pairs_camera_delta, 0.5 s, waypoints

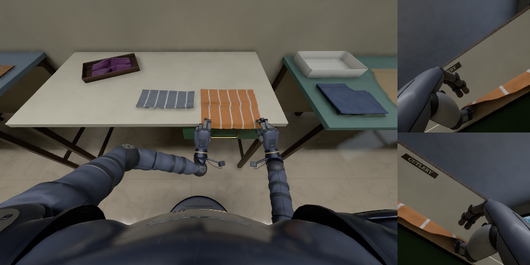R 306 -39 686, -16 -66 73, -4 -74 -67, 27, tips 16 29 123, 23 71 125, 6 71 124, -10 41 62, -21 39 56. L 44 -39 685, 12 -67 74, -3 74 67, 24, tips 16 -31 122, 23 -70 124, 6 -70 124, -10 -40 62, -21 -39 56. Base. Head 0 57. Camera 1404, 0 -54 -84

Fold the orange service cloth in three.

R: position x=+0 y=+0 z=-8 grip=+9 thumb thumb_x=-1 thumb_y=-8 thumb_z=+1 index index_x=+0 index_y=+1 index_z=+1 middle middle_x=+0 middle_y=+1 middle_z=+1 ring ring_x=+0 ring_y=+0 ring_z=+4 little little_x=+0 little_y=+0 little_z=+3 | L: position x=+1 y=+0 z=-7 rotation rx=+0.0 ry=+0.0 rz=+0.0 grip=+12 thumb thumb_x=-1 thumb_y=+9 thumb_z=+2 index index_x=+1 index_y=-2 index_z=+1 middle middle_x=+0 middle_y=-3 middle_z=+2 ring ring_x=+0 ring_y=+0 ring_z=+4 little little_x=+0 little_y=+0 little_z=+3 | base forward=+0 left=+0 turn_left=+0.0
